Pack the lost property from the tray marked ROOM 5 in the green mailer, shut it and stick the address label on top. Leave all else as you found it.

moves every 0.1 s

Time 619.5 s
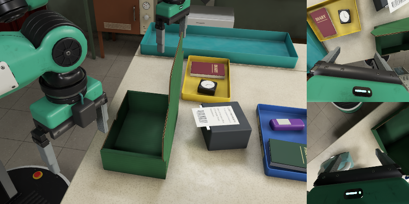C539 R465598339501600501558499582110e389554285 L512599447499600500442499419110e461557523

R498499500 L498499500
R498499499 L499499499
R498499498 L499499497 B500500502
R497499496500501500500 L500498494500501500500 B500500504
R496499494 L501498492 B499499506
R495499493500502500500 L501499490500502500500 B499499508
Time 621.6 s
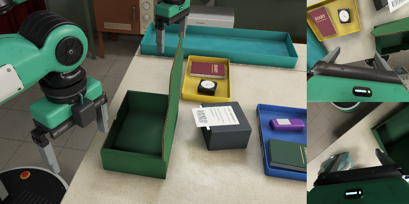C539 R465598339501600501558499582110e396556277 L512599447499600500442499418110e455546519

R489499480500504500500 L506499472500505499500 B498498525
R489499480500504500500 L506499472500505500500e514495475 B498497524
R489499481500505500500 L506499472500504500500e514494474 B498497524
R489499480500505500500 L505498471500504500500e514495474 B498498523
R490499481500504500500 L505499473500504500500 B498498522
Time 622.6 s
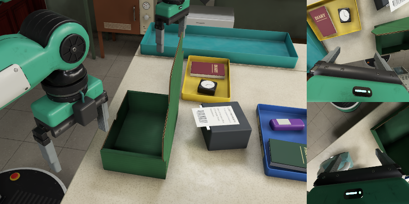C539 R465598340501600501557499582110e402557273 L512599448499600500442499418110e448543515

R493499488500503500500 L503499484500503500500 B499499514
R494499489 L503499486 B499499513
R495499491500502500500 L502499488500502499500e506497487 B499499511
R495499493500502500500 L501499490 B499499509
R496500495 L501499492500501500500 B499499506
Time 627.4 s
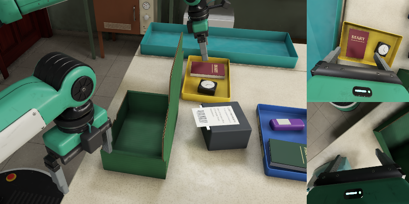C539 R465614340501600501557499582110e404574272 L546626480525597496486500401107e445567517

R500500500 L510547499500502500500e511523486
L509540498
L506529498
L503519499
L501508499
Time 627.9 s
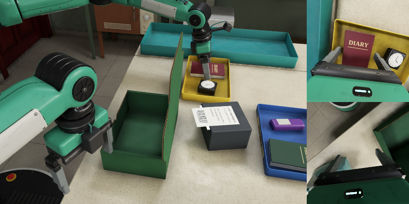C539 R465614340501600501557499582110e404574272 L550642480525597496484500401107e449576512

hold
hold
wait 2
L499499500500500500460
L499499500500500500460
L498499500500500500460
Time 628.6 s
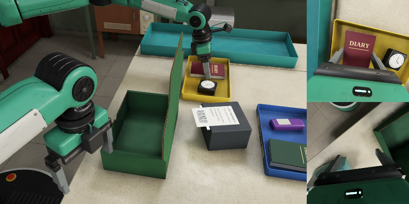C539 R465614340501600501557499582110e404574272 L550643480525597496484500401085e449577512

L498499500500500500460
L499497500500500500490
L499490500500500500490
L498479500500500499490
L493464501
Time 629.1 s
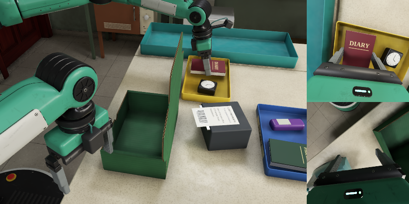C539 R466615340501600501557499582110e404574272 L550640480526597496484500401084e449576513

L487453501e493477508
L475453499500501500500e488474516
L464462496
L454475494500501501500
L449485492
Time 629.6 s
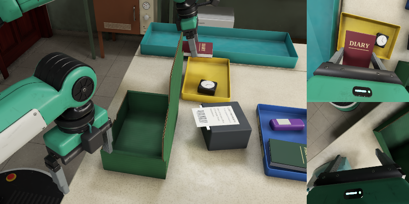C539 R465614340501600501557499582110e404574272 L533620478526596496483500401084e440565525

L447490490500501501500e478494527
L448492486e480494522
L450493479500501501500e486494514
L455494470
L463495461500501500500
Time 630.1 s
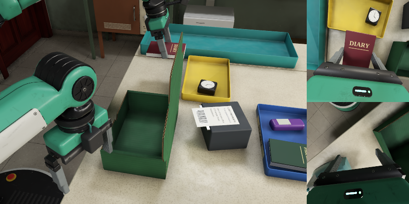C539 R465614340501600501557499582110e404574272 L508616467526597496482500402084e430561536

L470497455
L478499449e518491476
L484501447e522490469
L488501446e523491465
L489501446e523493463
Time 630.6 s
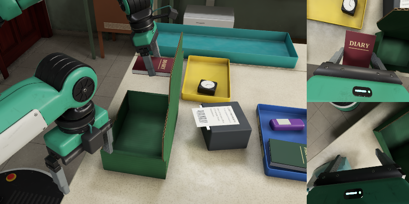C539 R465615340501600501557499582110e404574272 L499617440526597496482501402084e438557524

L489500447e522494461
L489500447e520495461
L489501447e519496458
L489501447e517495456
L489500447499501500500e515497455
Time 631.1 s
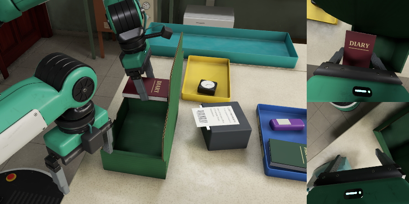C539 R465615340501600501557499582110e404574272 L495618412526597496482501402084e448553502

L490500451e513499457
L494500470
L497499490
hold
hold
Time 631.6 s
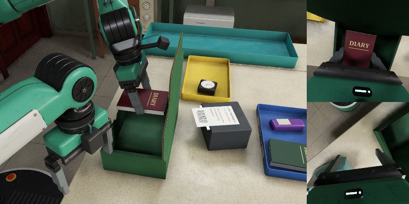C539 R465615340501600501557499582110e404574272 L493618401526597495481500402084e452553491

L499499501
hold
L502508500
L508523500
L509536501
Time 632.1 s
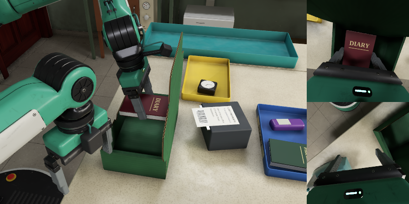C539 R465614340501600501557499582110e404574272 L495625401525597495481500402084e453555490

L505541501e507521494
L501537500e505517495
L499529500e504515496
L499522501e503513498
L499515501
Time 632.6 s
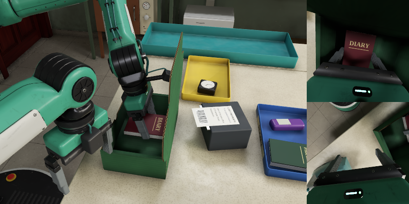C539 R465614340501600501557499582110e404574272 L497642401526597495481500402084e455564488

L499510501
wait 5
L499498501
hold
hold
hold
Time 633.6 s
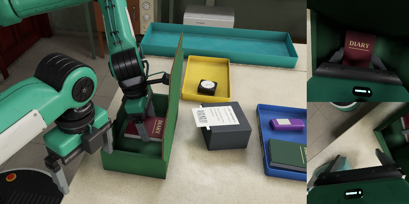C539 R465615340501600501557499582110e404574272 L496644401526597495481500402084e456565488

L499499501500500500513
hold
hold
hold
L498494501
L495483501
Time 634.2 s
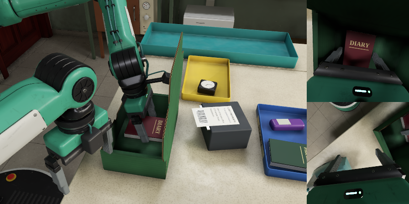C539 R465615340501600501557499582110e404574272 L496642401525597495481500402097e455565489

L492470502
L489460503e494480506
L488454506e492476508
L489453510e491477512
L494462521500501500500
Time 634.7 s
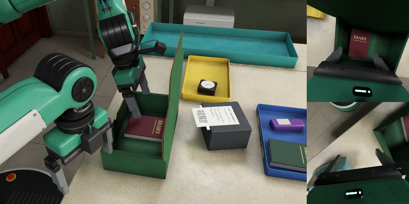C539 R465614340501600501557499582110e404574272 L491623403526597495481500402097e452554494

L502477535500502500500
L508490547500503501500
L511496550500504500500e485506540
L511498549500504500500e484506537
L511499549501503500500e484508535
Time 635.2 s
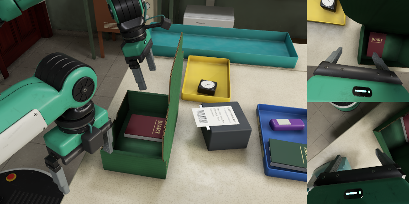C539 R465615340501600501557499582110e404575272 L495616426525597493475499403097e444555514

L512499549501503500500e484510533
L513500548500504500500e484510530
L519500545500504500500e486509524
L527500539500503500500
L536502529501502500500
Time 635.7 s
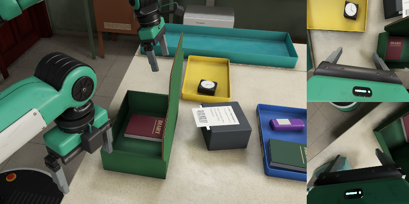C539 R465614340501600501557499582110e404575272 L506617452524597491468499405097e436559529

L543503517
L547504505
L548504496500500499500e522503468
L548504491
L548503490
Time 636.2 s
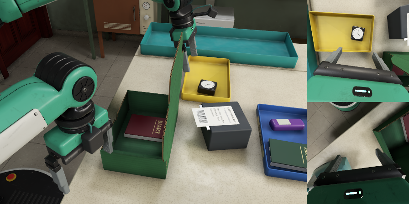C539 R465614340501600501557499582110e404574272 L529619454524597492468500405097e444562517

L537503491
L518501495
hold
hold
hold
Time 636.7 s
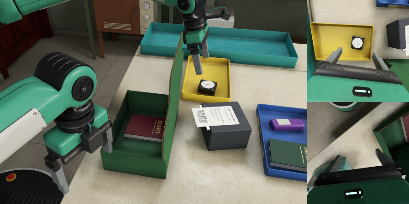C539 R465614340501600501557499582110e404574272 L539620452525597492468500405097e449565509

hold
hold
L500500498
L499499498
hold
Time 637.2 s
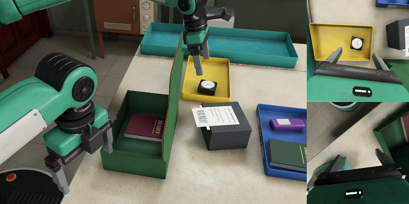C539 R465615340501600501557499582110e404574272 L539620451525597492468500405097e449565508

hold
L499499500
L500502500500500500480
L505520498500501500500
L509538496e509519486
L511546496500501500500e510521483
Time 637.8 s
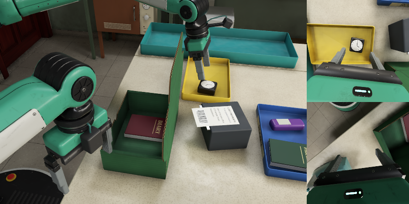C539 R465614340501600501557499582110e404574272 L541626451524597492467500406077e451569506

L510540497
L506530497
L503520498
L501509499
hold
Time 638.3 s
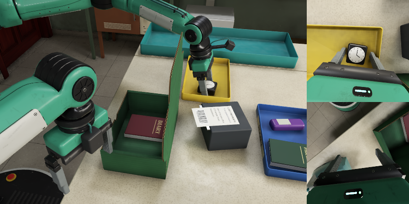C539 R465614340501600501557499582110e404575272 L545643450524597491466500406077e453576502

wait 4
L498498501
hold
hold
hold
L499499500500500500460
